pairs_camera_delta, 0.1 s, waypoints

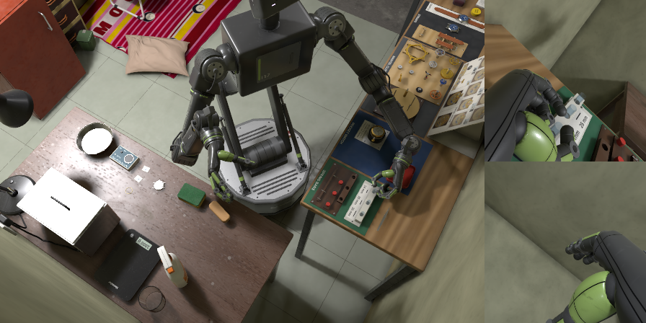R -2 51 1191, 83 52 -21, -56 73 -40, 96, tips 15 -12 123, 21 106 124, 4 106 125, -13 107 122, -28 104 102. L 477 105 1588, -90 41 17, -30 -85 44, 4, tips 17 -33 106, 18 -61 108, 7 -43 74, -10 -40 66, -21 -39 60. Base. Camera 2338, -3 -44 -90

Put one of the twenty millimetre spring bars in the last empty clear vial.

R: position x=+0 y=+0 z=+0 rotation rx=-0.1 ry=+0.0 rz=+0.0 | L: position x=-10 y=-10 z=-10 rotation rx=-0.8 ry=+4.8 rz=+0.3 grip=-4 thumb thumb_x=+0 thumb_y=-2 thumb_z=-1 index index_x=+0 index_y=+3 index_z=-1 middle middle_x=+0 middle_y=+0 middle_z=+0 ring ring_x=+0 ring_y=+0 ring_z=-1 little little_x=+0 little_y=+0 little_z=-2 | base forward=+0 left=+0 turn_left=+0.0
